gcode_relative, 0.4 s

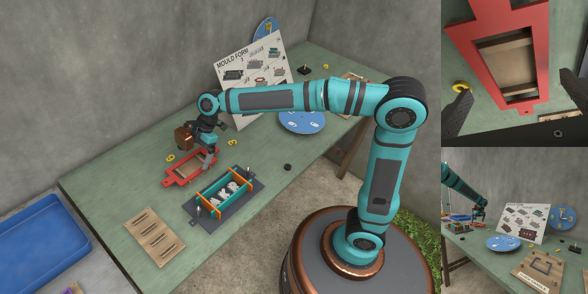R 631 382 59, -1 42 -91, -100 -2 0, 110. Camera 16 838 910, 50 -48 -72, -68 -73 1

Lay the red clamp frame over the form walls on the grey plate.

G91 G1 X-0.3 Y11.1 Z-22.9
